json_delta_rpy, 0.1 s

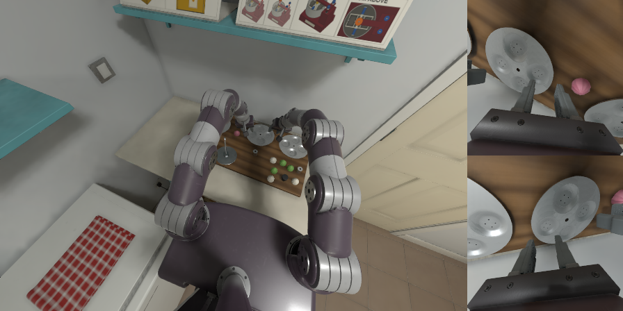R 665 -18 80, 37 29 -88, -17 96 24, 39. L 636 130 69, 34 -17 -93, -17 96 -23, 40. Base. Head 18 57. Camera 11 22 765, 51 16 -84, 30 -95 0

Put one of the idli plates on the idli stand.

{"right": {"position": {"x": 0.8, "y": -0.3, "z": -3.5}}, "left": {"position": {"x": 1.8, "y": -0.5, "z": -3.5}}}
